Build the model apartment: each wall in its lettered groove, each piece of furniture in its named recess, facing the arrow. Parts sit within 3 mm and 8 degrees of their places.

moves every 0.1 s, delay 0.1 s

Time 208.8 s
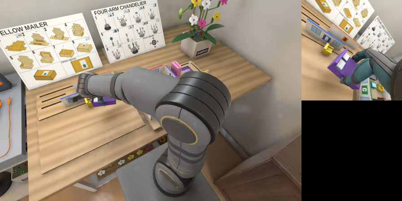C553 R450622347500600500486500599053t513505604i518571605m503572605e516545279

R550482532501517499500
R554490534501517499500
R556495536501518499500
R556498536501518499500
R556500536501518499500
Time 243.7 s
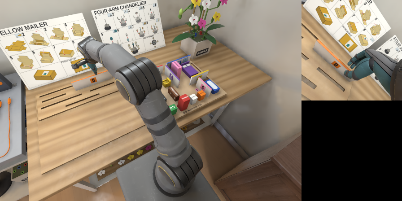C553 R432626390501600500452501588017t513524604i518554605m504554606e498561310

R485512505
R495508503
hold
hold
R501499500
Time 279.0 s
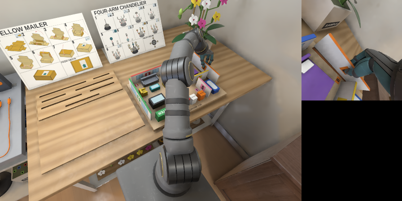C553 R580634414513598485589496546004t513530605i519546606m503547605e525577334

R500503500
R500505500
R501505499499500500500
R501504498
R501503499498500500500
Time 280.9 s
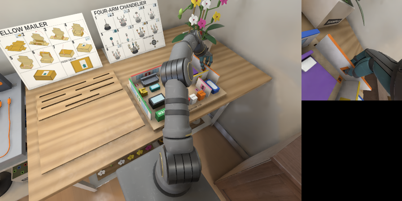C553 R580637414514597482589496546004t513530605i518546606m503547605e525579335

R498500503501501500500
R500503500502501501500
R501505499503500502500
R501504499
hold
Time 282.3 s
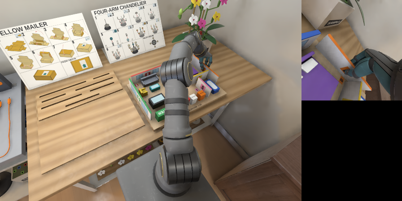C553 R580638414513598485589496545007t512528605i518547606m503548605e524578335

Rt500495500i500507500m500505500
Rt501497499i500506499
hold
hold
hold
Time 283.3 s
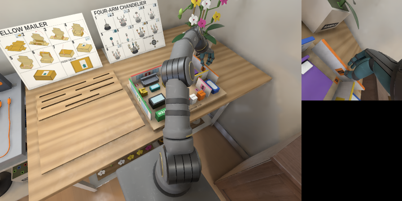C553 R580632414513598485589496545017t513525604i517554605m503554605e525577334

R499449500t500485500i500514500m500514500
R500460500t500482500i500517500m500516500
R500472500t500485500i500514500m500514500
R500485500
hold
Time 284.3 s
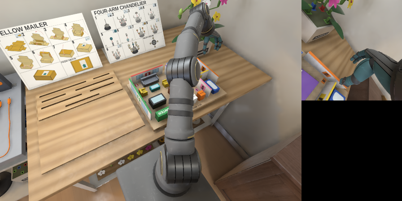C553 R580610414513598485589496545061t513502604i518576605m503576605e528575333

hold
hold
hold
hold
hold
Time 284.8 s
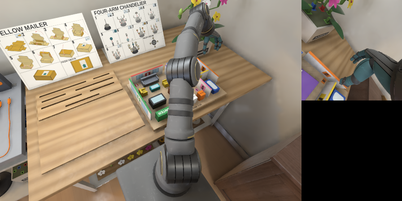C553 R580611414513598485589496545061t513502604i518576605m503576605e528575333

done
